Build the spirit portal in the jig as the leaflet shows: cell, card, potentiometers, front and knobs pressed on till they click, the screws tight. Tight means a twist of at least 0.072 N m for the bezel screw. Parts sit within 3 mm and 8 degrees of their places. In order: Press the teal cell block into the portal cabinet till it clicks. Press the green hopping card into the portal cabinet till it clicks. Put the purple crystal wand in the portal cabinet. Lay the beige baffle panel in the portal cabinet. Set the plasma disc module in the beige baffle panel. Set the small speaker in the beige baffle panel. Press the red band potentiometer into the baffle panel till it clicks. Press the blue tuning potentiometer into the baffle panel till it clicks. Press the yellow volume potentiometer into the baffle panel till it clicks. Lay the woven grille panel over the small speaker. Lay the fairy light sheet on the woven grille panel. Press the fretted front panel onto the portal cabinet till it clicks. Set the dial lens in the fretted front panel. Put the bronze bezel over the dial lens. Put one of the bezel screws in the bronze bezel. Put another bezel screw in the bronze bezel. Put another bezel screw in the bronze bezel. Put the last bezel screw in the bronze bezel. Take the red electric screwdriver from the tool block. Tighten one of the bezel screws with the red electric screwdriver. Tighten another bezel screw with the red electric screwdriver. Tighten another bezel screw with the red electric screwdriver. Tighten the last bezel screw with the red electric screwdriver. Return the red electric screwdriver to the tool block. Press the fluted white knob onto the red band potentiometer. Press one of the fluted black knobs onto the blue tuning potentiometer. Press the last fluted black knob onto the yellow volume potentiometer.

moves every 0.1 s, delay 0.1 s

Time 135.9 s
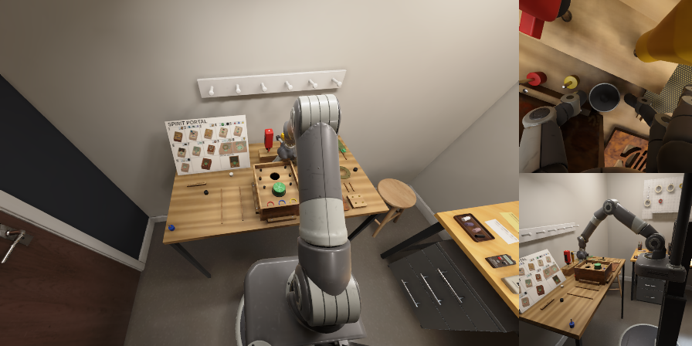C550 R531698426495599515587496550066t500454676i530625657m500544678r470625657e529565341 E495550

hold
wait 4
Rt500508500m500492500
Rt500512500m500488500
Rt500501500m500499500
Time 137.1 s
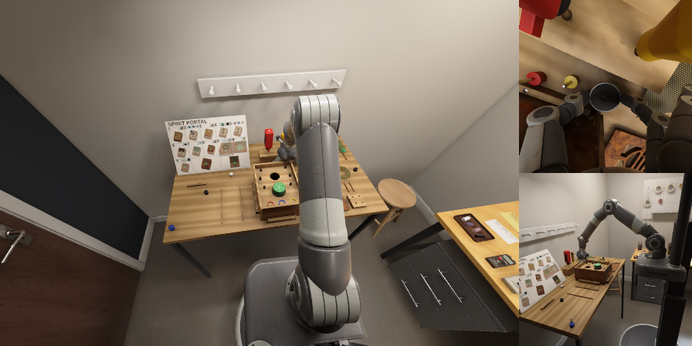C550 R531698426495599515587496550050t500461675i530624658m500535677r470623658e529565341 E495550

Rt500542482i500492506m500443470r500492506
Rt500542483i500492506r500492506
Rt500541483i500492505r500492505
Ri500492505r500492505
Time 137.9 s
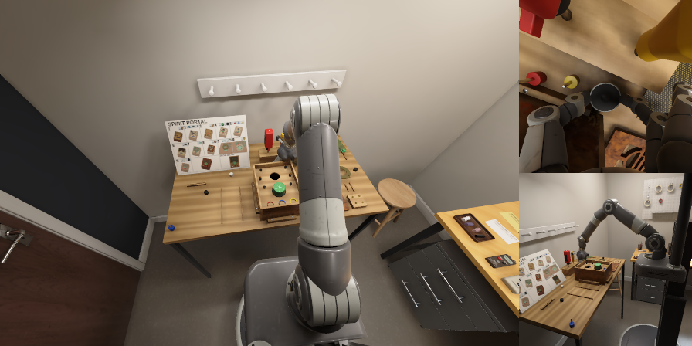C550 R531698426495599515587496550048t500463675i530620661m500534677r470620661e529565341 E495550

hold
hold
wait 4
R500494500
R500488500
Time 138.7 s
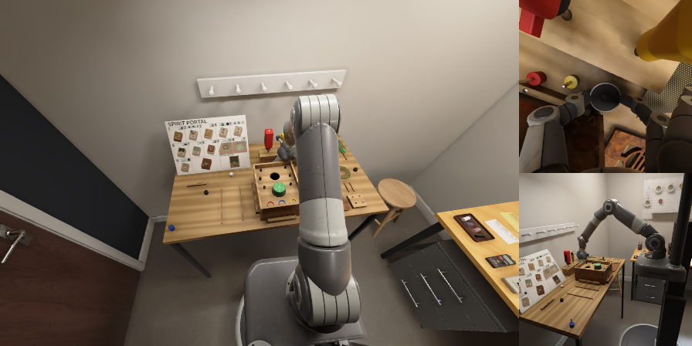C550 R531698426495599515587496550048t500463675i530626656m500534677r470626656e529565341 E495550

R500485500
R500486500
R500486500
R500486500
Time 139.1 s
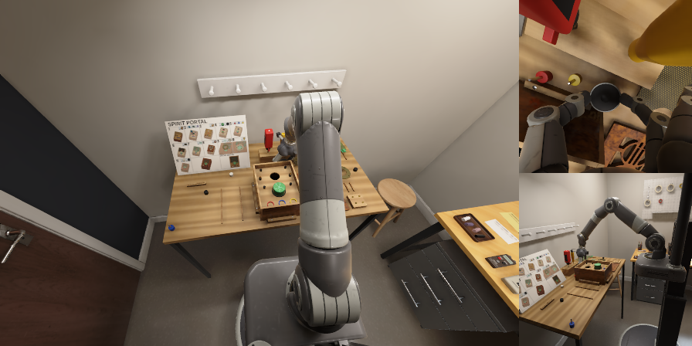C550 R531691427495599515587496550048t500463675i530626656m500534677r470626656e529562339 E495550

R500485499
R500483499
R499478497
R497471496500501500500
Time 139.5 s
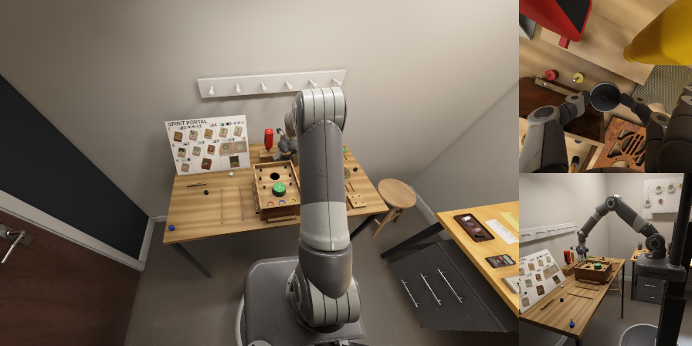C550 R531685426495599515587496550048t500463675i530626656m500534677r470626656e529558336 E495550

R494464492
R492460486500501500500
R488459477500502500500
R484461469500503500500
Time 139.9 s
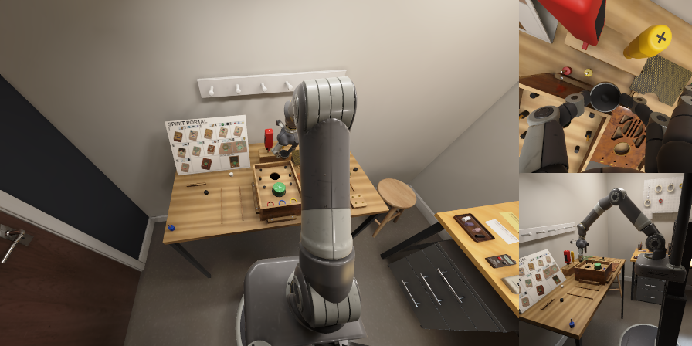C550 R529668421496599516588496548048t500463675i530626656m500534677r470626656e527550328 E495550

R480476460499504500500
R479493454499504500500
R481508457499504500500
R485517464499503500500
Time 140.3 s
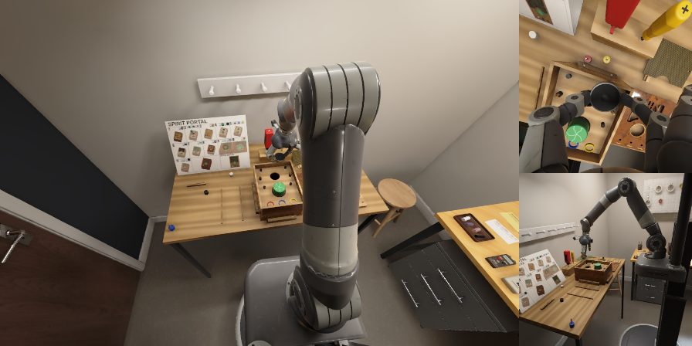C550 R520661404496599517590496543048t500463675i530626656m500534677r470626656e524538312 E495550

R489522474499502500500
R493523484
R496519492
R499514497
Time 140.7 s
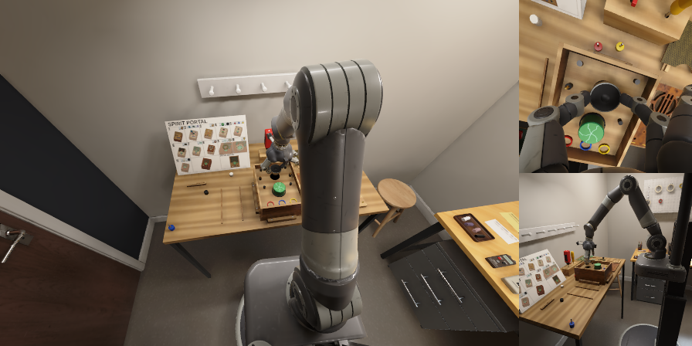C550 R516670393497599516591496540048t500463675i530626656m500534677r470626656e522536308 E495550

R500507499
hold
hold
hold
hold
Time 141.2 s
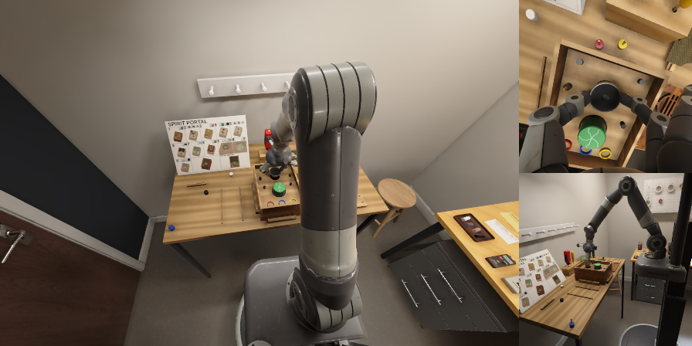C550 R516673393497599516591496540048t500463675i530626656m500534677r470626656e521537309 E495550

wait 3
R500502500499501500500
R500504500499501499500
R500505501
R500505500
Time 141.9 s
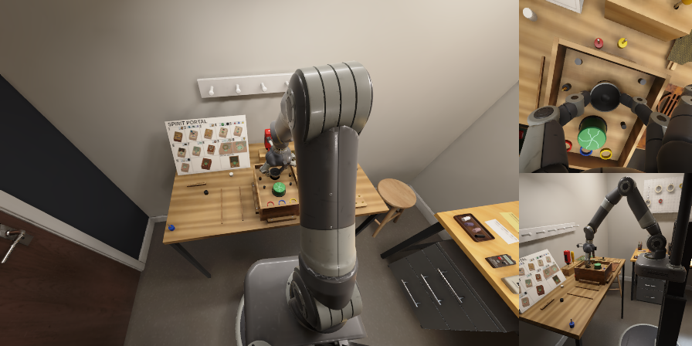C550 R516674393498599515592496540048t500463675i530626656m500534677r470626656e520538310 E495550

R500506500
R500507500
R500507500
R500507500
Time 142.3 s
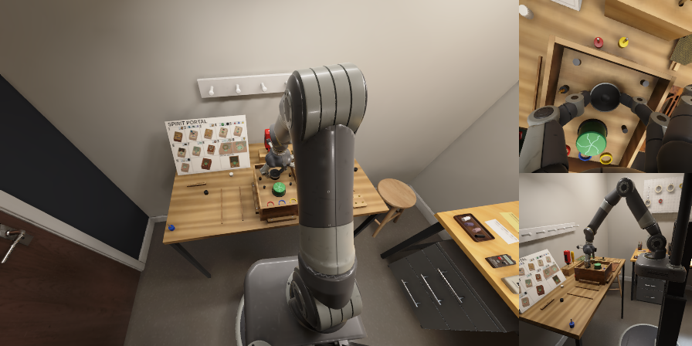C550 R516677393498599515592496540048t500463675i530626656m500534677r470626656e520539312 E495550

hold
R501501500
hold
hold
R500501500t500522494m500468490
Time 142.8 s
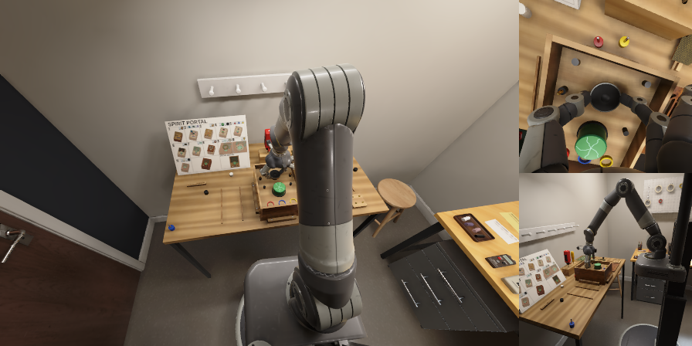C550 R516678393498599515592496540048t500463675i530626656m500534677r470626656e520540313 E495550

Rt500499500m500499500
Rt500498500m500501500
Rt500497500m500501499
Rt500496500m500501499
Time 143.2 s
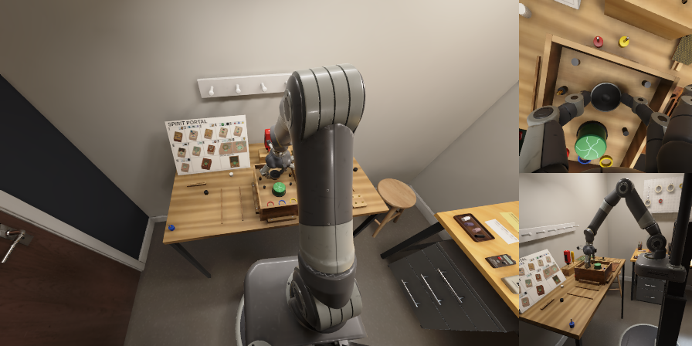C550 R516678393498599515592496540052t500462675i530626656m500537678r470626656e520540313 E495550

Rt500496500m500501499
Rt500495500m500502500
hold
Rt500495501
hold
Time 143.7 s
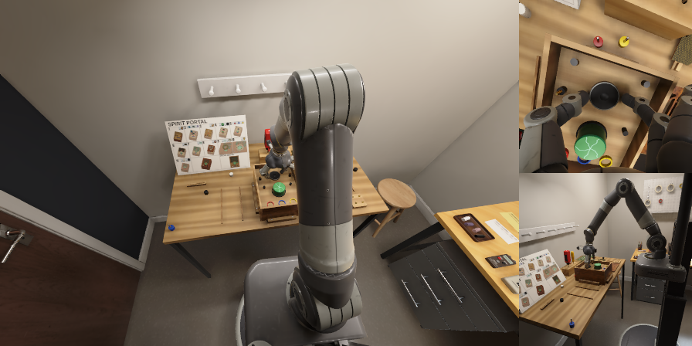C550 R516678393498599515592496540057t500459674i530626656m500539677r470626656e520540313 E495550

R500498500
R500492500
R500486500t500499500m500502500
R500483499t500501500i500499500r500499501
R500486500m500502501
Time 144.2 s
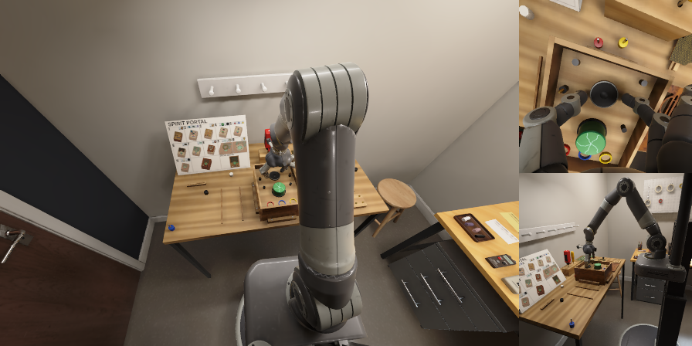C550 R516675393498599515592496540060t500456675i530626656m500539677r470626656e520538311 E495550

hold
Rt500500501
Ri500503497
Ri500503497
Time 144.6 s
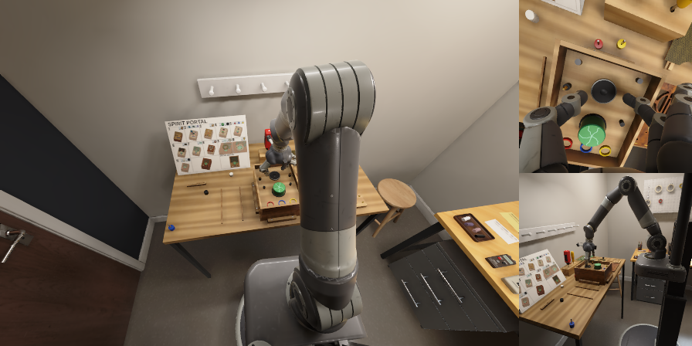C550 R516672393498599515592496540061t500456675i530620661m500541678r470625657e521537309 E495550

Ri500503497
Ri500503497
Ri500503497
Ri500503497
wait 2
R497496508498502499500t500509500i500509492m500492500
R493492518496504497500t500512500i500509492m500488500
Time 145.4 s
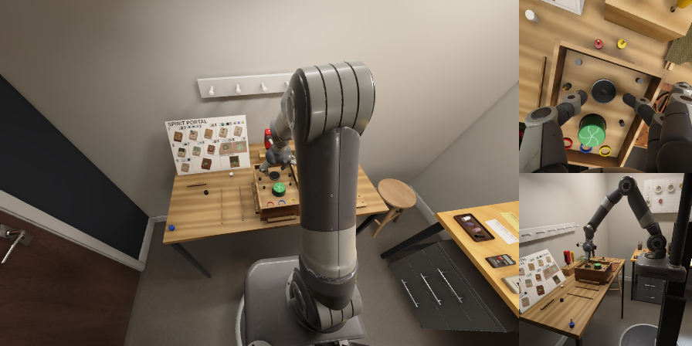C550 R516672393498599515592496540062t500456676i530616665m500541678r470625657e521537309 E495550

R488491527493506496500t500513500m500488500
R486491534492507496500t500513500m500488500
R484496536491507495500t500505499m500494499
R482502536490507494500t500517494i500502498m500475491r500497503
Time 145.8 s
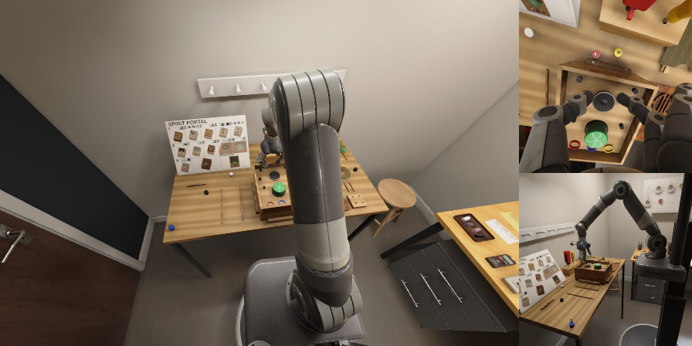C550 R511668404504600506594495532037t500468676i530620661m500529678r470625657e514544318 E495550

R481513530490506494500t500503499i500505496m500497499r500499500
R482524521492505495500t500516495i500503498m500479492r500498502
R486529511494503496500t500498502i500506495m500508504r500502498
R489528504496502497500t500508498i500502498m500488497r500499501
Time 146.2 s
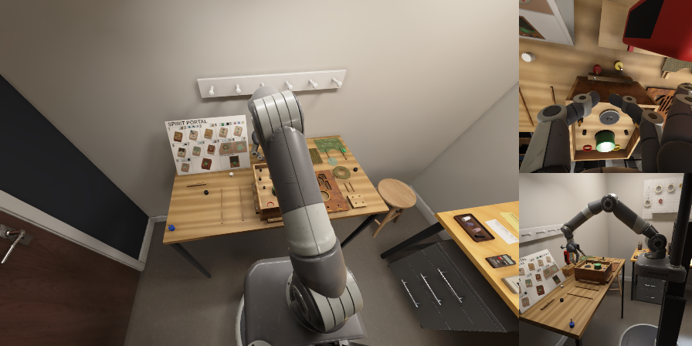C550 R504673416512599490597490524013t500478674i530621660m500515674r470623658e505562334 E495550

R493524501498501498500t500494503i500502498m500511505r500501499
R496519500i500501499
R499514500500500500500i500504496m500511504
R500511499i500504496
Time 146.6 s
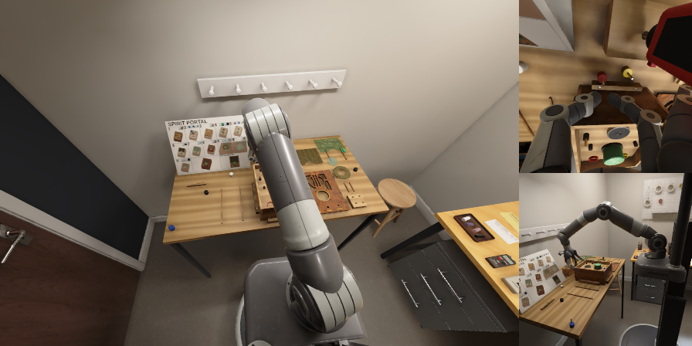C550 R500684417516598486597488523014t500479675i530622660m500516676r470622659e501571339 E495550

R500508500
Ri500504496
Ri500503497
hold
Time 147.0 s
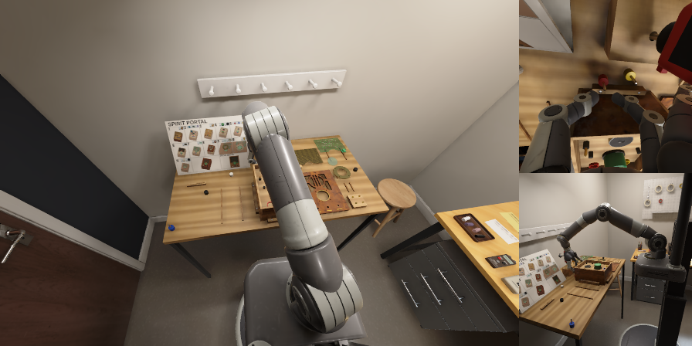C550 R500687417516598485597488523022t500476676i530622660m500521678r470623658e501573341 E495550

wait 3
Ri500503497
hold
hold
R500505500i500503497
R500510500
R500512500
